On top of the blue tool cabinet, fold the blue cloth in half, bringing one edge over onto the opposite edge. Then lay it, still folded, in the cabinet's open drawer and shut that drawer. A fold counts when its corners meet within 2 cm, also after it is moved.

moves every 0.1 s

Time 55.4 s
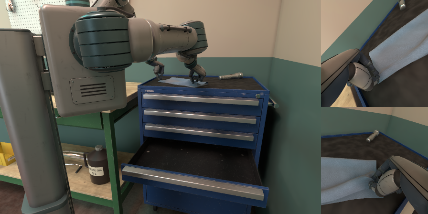C518 R548545517487589543596500529000t516537621i516563622m507534578r491529571l483531562e524493401 L498546561509599511433514427000t515462621i517444621m507466578r492471569l483469561e453443482

Rt499484501i499510501r500501503l500501505 Lm500497508l500499505
Rt500494500m500501503r500501503l500501502 Lt500507500m500499503r500499503l500499502
Ri500501500m500501502r500501503l500501502 Lm500498505r500499503l500499502
Rm500501502r500501503l500501502 Ll500499502
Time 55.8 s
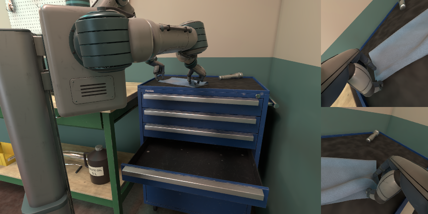C518 R548545517487589543596500529017t515523622i515573623m507536586r491531576l482532567e524493401 L498546561509599511433514427016t515477622i515428623m507464586r491469577l482468567e453443482

Rl500500504 Lr500499502l500499504
hold
Rr500500501l500500503 Ll500500503
Ll500500501
Ll500500501
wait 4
R500499500 L500498500
R500491500 L500491500
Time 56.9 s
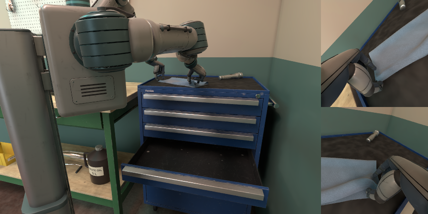C518 R548544517487589543596500529017t515523622i515573623m507537587r491531579l482532570e524493402 L498545561509599510433514427017t515478622i515428623m507463587r491469578l482468570e453443482

R501482500 L500483500
R504476502 L501477501
R507473506 L503476502
R508474508 L504478503
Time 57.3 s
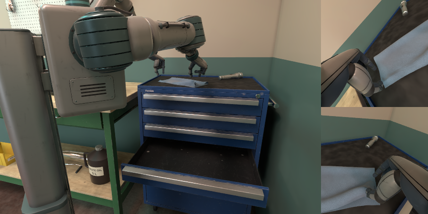C518 R550534518487589543596500529017t515523622i515573623m507537587r491531579l482532570e523489403 L499535561509599511433514427017t515478622i515428623m507463587r491469578l482468570e451439478

R509479508 L504483503
R506488505 L502491502
L501497500
hold
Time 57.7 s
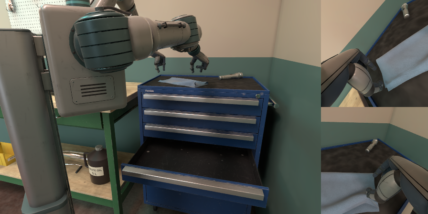C518 R552529520487589543596500529017t515523622i515573623m507537587r491531579l482532570e519488405 L500532562509599511433514427017t515478622i515428623m507463587r491469578l482468570e454438475

L500500500
R500502499 L500501500t500495500i500506499
R499508499 L500507500498501501500
R497516498500499501500e506509497 L501513500496502503500
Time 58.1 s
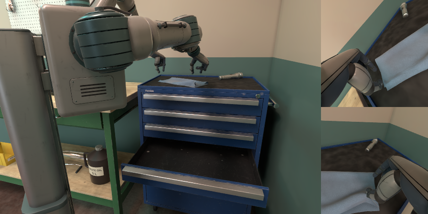C518 R551531520487589543596500530017t515523622i515573623m507537587r491531579l482532570e519488405 L500534562508599509432512428010t515474622i515433622m507463587r491469578l482468570e454439476

R496524497 L501519501495502505500t500499500i500501500
R497527497 L501522501494502506500t501491497i501509498m500501497r500501497l501500498
R497525497500500501500 L501520500495501505500t500499500i500500501m499500500r500500499l500500501e517515504
R498519498 L500516500497501503500t501493498i501503499m500501499r500500499l501500500e511512504
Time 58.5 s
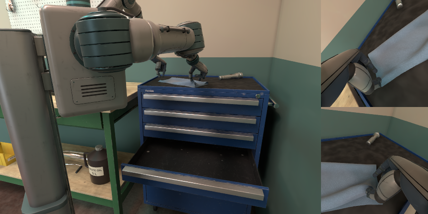C518 R550542519485589543595501530017t515523622i515573623m507537587r491531579l482532570e522493403 L500542562501600501430501429003t515469621i516437622m506464586r492469577l482468570e461445478

R498516498 L500514499t502486495i502511497m500501497r500501496l501501498e505508505
R499512499 L500512499t500499500i500499500m500500501r499500500l500500501
R500507500 L500507500t500493498i500507499m500501498r500501498l500500499
Lt498511504i498490502m500499503r500499502l500499502
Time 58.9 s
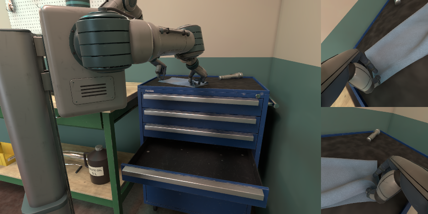C518 R550546518485589543595502530017t515523622i515573623m507537587r491531579l482532570e522495403 L500546562500600500429500429000t516462619i516441621m506465585r491469577l482468569e462447480

Rt500505499i500498500r500500499 L500500500t500500501i500499500m500500501r500500499l501500501
Rt501510498i501493500m500498497r500499496l501500498 Lt499509503i499492501m500499502r500499501l500499502
Rt501514496i501488498m500498496l502499496
Rt501510498i501491499m500498496r500499496
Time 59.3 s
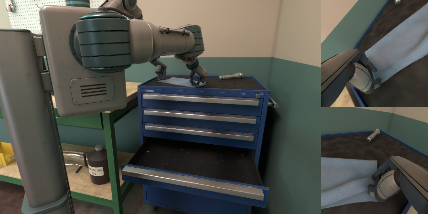C518 R550546518485589543595502530001t516533620i516564622m507535584r492531576l483531568e522495403 L500546562500600500429500429006t515470622i515434622m506464587r491468578l481468570e462447480

Rt500504499i500496499m500498496r500499496l502499496
Rt500498501i500502500m500498496r500499496l501499496
Rt499496502i499504501m500499496r500499496 Ll501500500
Ri499504501r500499496l500500498
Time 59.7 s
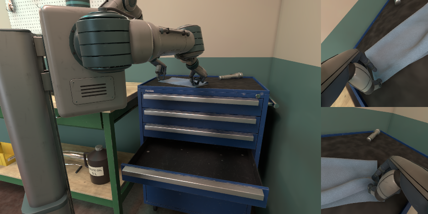C518 R550546518485589543595502530001t516533621i516565622m507533579r492529572l483530563e522495403 L500546562500600500429500429007t515471622i515434623m506464587r491468578l482467570e462447480

Rt499497501i499504501r500500498l500501501
Rt500500501i500501500m500501501r500501500l500501503
R500501500m500501503r500501502l500501504 L500501500
R500503500m500501504r500501502l500501504 L500503500
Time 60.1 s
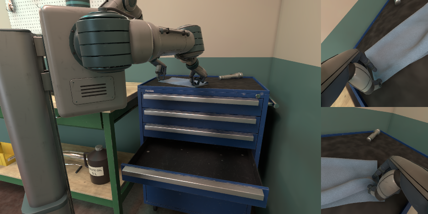C518 R550547518485589543595502530003t515532622i515566623m507534580r492530573l483531565e522495403 L500547562500600500429500429007t515471622i515434623m506464587r491468578l482468570e462447480

R500504500m500501504r500500502 L500505500
R500504500t500499500l500501503 L500505500
R500504500m500501502r499500501 L500504500t501497499i500498500
R500505500 L500505500t501489497i501506499m500501498r500501498l501500499
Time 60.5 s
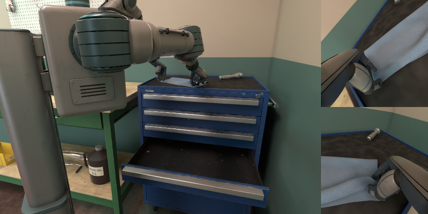C518 R550548518485589544595501530003t516532622i516566623m507535584r492530576l482532568e522496403 L500548561500600500429500429007t515470621i515433623m506464587r491468578l482468570e462448481

R500505501r500500501l500500502 L500505501499500500500t502482494i502515497m500502496r500501496l501501496
Rm500500501 Lt503476490i504524493m500502496
L500505501m500502496r500501496l502501496
R500505501 Lt501491497i502509497m500502496r500501496l502500496
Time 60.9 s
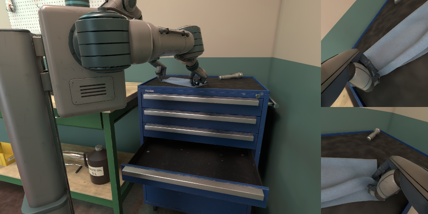C518 R550548518485589544595501530004t516532621i516566623m507535585r492531577l482532569e522496403 L500548562501600500429500429000t517458618i518443621m506466582r492469574l483469566e462448482

Lt500496499i500504499m500502496r500501496l502500496
L501505500t499500501i499501500m500501496r500501496l501501496
Lt499502501i499498500m500501496r500501496l500501496
Lt499503502i499497501m501501496r500501496
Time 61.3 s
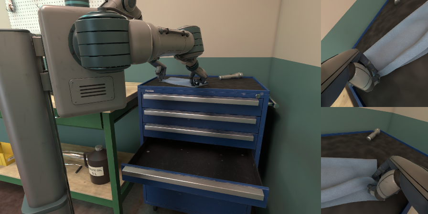C518 R550548518485589544595501530004t516532621i516566623m507535585r492531577l482532569e522496403 L500548561501600500429501429000t516459619i517443621m506467578r492471570l483470560e462448482

Lt499500502i499498501m501501496r500500496l500500499
Lt499500502m500500499r500500498l500499502
Rt499503500i500497500 Lt500496500i500502500m500499502r500499501l500499505
Rt500512496i501487497m500500498r500500497l501500499 Lt501486495i502514496l500499504
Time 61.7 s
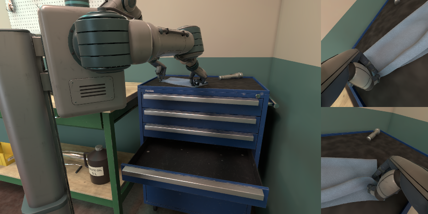C518 R550548518485589544595501530003t516533621i516566623m507535585r492531577l482532569e522496403 L500548561501600500429500429000t516458620i516442621m507467577r492470569l483469562e462448481

R500506502t501522491i503476493m500498496r500499496l501500497 Lt503477489i505524490m500500499r500500499l501500501
R501506502t502525488i504473490m500498496r500499496l502499496 Lt503473487i505527488m500501496r500501496l501500498
Rm500498496r500499496l502500496 Li505527488l501500497
Rm500499496r500499496l502500496 Lt503474486m500501496r500501496l501500497
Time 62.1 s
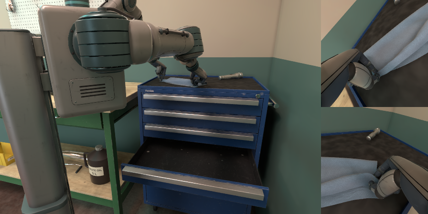C518 R550548518485589544595501530000t518541619i519556621m507533580r492529572l484531563e522496403 L500548561501600500429500429000t516456620i517442621m507467574r492471567l483469559e462448481

Rm500499496r500499496l501500496 Lt503474486i505528487m500501496r500500496
R500505502i502480492m500499496r500499496l500499496 Ll500500498
Rt501519490i502479491m500499496r500499496l500499496 Lm500500497r499500497
Rm500499496r500499496l500500497 L500506501
R501506501t503524489i505475489m500499496r500500496
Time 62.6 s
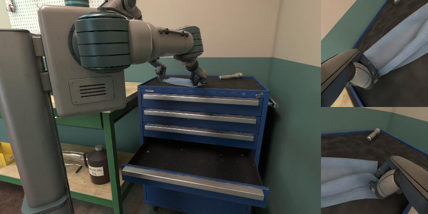C518 R550548518485589544595501530000t516542619i517556621m507532575r492528567l483530558e522496403 L500548561501600500429500429000t516456620i517442622m507467571r492471564l483469557e462448481

Rm500499496l500501499
Rm500500497r500500497
Rt503525488i505473488m500500497
Rm500501498r500500497l501500500
R502506502t503525487i506472487 L501507501
Ri505472487
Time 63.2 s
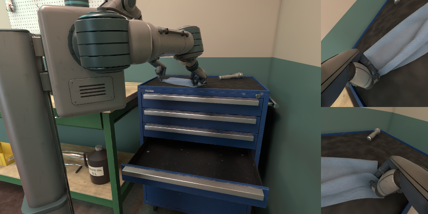C518 R549548518485589544595501530000t516543620i517557621m507532570r492528564l483531557e522496404 L500548561501600500429501429000t516456620i517442622m507467570r492471564l483469557e462448482

R501506502t503525487
R501506501
L501506502
hold
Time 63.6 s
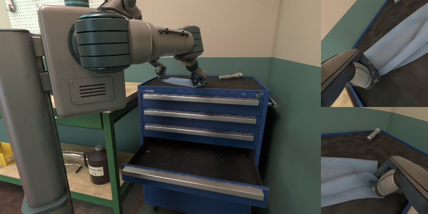C518 R549548518485589544595501530000t516543620i517558621m507533570r493528564l483531557e522496403 L500548561501600500429501429000t516456620i517442622m507467570r492471564l483469557e462448482

hold
hold
hold
L502497503
L504492503500500501500
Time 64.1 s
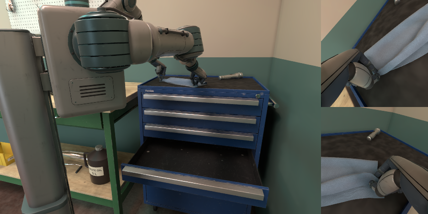C518 R549548518485589544595501530000t516543620i517558621m507533570r493528564l483531557e522496403 L500547562500600500429500429000t516456620i517442622m507467570r492471564l483469557e462448481

L507487505502501500500
R501505501 L509485506503503498500
L508486507503504497500
L507489506502503497500
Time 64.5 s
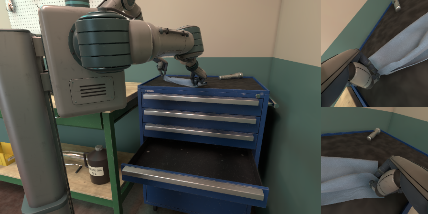C518 R549548518485589544595501530000t516543620i517558621m507533570r493528564l483531557e522496403 L503540564503600504427505432000t516456620i517442622m507467570r492471564l483469557e461446480

L505494504
L502499502500501499500
L501501501
hold
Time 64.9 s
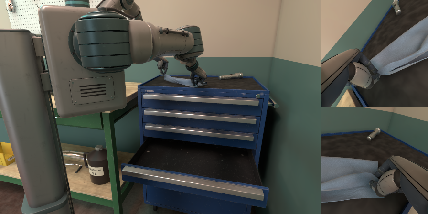C518 R549548518485589544595501530000t516543620i517558621m507533570r493528564l483531557e522496403 L504539564505600504426506433000t516456620i517442622m507467570r492471564l483469557e460446481

hold
hold
L502502501
L502503502
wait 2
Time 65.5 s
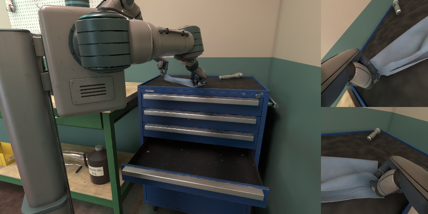C518 R549548518485589544595501530000t516543620i517558621m507533570r493528564l483531557e522496403 L504540565505600504426506433000t516456620i517442622m507467570r492471564l483469557e460446481

hold
R501497501 L501497501
R501489501 L501493501
R501481500t502522489i504474489 L501489500
R500476499t501514495i503482494m500500499 L499486500
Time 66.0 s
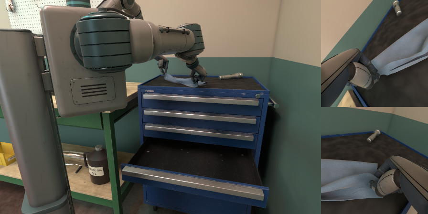C518 R550544519485589543595502530000t516544620i517558621m507533570r493528564l483531557e522493403 L504537565504600504426506433000t516456620i517442622m507467570r492471564l483469557e460445479

R500473499t500510497i502486496 L499485499500500501500e505497491
R500475499t500510496 L500487499e506498491
R501481500t500512495 L500491500
R500487501t501513495i501487496 L500494501
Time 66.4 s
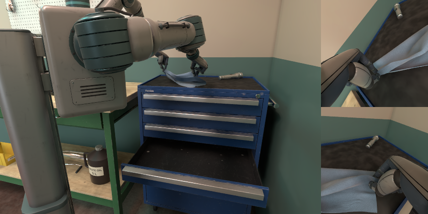C518 R550534518485589543595502530000t516542621i517556621m507533570r493528564l483531557e522488402 L504531564504600504426505433000t516456620i517442622m507467570r492471564l483469557e462444476

R499494501 L500497501
hold
hold
hold
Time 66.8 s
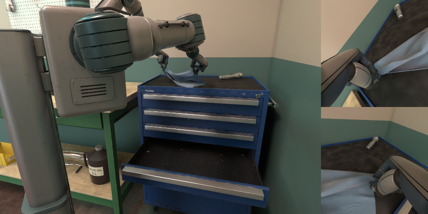C518 R550532518485589543595502530000t515542621i517556621m507533570r493528564l483531557e522488403 L504531565504600504426505433000t516456620i517442622m507467570r492471564l483469557e462444476

hold
hold
L499500499
L498499499
R500500499
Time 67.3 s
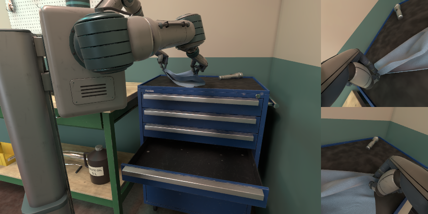C518 R550532518485589543595502530000t515542621i517556621m507533570r493528564l483531557e522488403 L504530564504600504426505433000t516456620i517442622m507467570r492471564l483469557e461443476

hold
hold
hold
hold
hold
